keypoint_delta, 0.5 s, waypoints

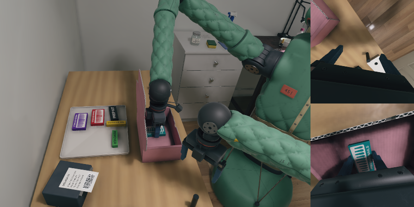R 53 682 689, 0 100 0, 16 0 -99, 55. L 184 583 431, 0 100 0, 74 0 -68, 110. Base. Camera 702, 5 61 79, 100 -8 0

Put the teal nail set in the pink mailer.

R499500501499500513503500485 L500500500500500500500500500 B500500500
